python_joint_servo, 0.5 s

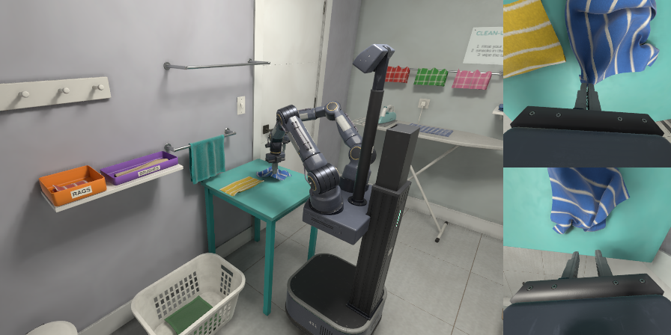R joints 12 52 32 66 -46 76 -77, 597 -193 138, -1 0 -100, 98 21 0, 30. L joints -27 56 -1 81 -21 55 20, 504 -19 79, 0 0 -100, -36 -93 0, 2. Torso joints 440. Base. Camera -467 1231 796, 62 -67 -40, -73 -68 1
right.servo_j([0.208, 0.914, 0.563, 1.154, -0.806, 1.335, -1.341])
right.gripper.move(0.030)
left.servo_j([-0.473, 0.975, -0.013, 1.406, -0.372, 0.959, 0.344])
left.gripper.move(0.002)
torso.move(0.440)
base.move(0.000, 0.000, 0.000)

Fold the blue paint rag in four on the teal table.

right.servo_j([0.190, 1.000, 0.625, 1.034, -0.874, 1.397, -1.664])
right.gripper.move(0.033)
left.servo_j([-0.503, 0.870, -0.026, 1.584, -0.367, 0.890, 0.417])
